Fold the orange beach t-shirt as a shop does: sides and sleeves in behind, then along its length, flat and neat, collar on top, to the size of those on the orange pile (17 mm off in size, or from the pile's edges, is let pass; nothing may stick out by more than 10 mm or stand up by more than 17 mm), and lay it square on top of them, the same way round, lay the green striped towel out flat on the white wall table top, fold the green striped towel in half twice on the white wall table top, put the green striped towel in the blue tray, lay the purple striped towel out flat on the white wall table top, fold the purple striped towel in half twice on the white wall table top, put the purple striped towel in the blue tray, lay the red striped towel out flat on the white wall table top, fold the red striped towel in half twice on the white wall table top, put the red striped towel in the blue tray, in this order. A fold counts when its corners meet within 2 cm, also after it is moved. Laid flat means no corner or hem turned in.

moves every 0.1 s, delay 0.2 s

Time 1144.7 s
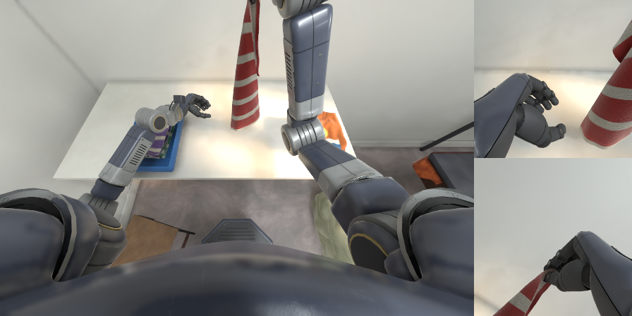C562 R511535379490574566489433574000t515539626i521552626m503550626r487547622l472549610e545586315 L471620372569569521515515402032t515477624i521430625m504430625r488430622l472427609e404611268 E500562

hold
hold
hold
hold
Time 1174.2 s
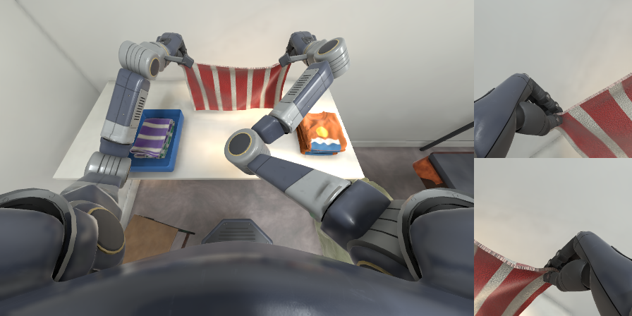C562 R547585399493585552488447584000t515539626i521552626m503550625r487547622l472549610e508583300 L454585399507585553489553416000t515461625i521450626m504450626r488453621l472451610e413600295 E500562

Re528527499
Re529524499
R500500499e530522499
Re530519499
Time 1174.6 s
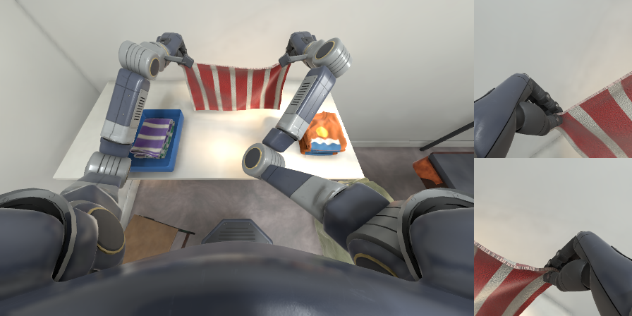C562 R547585399493585552488447584000t515539626i521552626m503550625r487547622l472549610e520597299 L454585399507585553489553416000t515461625i521450626m504450626r488453621l472451610e413600295 E500562

Re530516499
Re531513499
Re528511499
R501500498
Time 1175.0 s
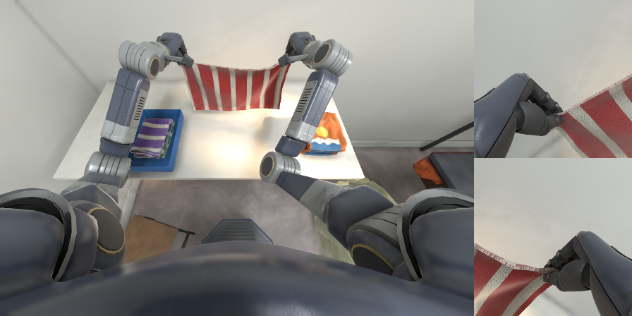C562 R547585399492585552488447584000t515539626i521552626m503550625r487547622l472549610e532605298 L454585399507585553489553416000t515461625i521450626m504450626r488453621l472451610e413600295 E500562

hold
hold
hold
hold
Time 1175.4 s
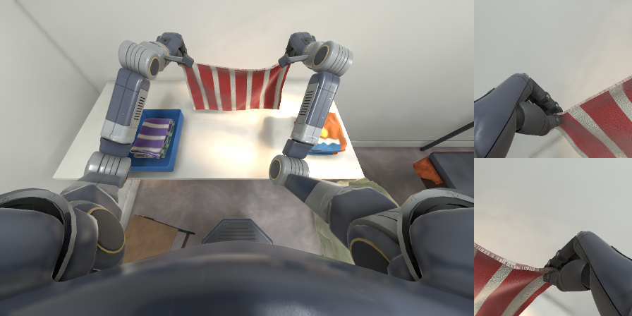C562 R547585399492585552488447584000t515539626i521552626m503550625r487547622l472549610e539608298 L454585399507585553489553416000t515461625i521450626m504450626r488453621l472451610e412600295 E500562

hold
hold
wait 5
Le507504501
Le515509501
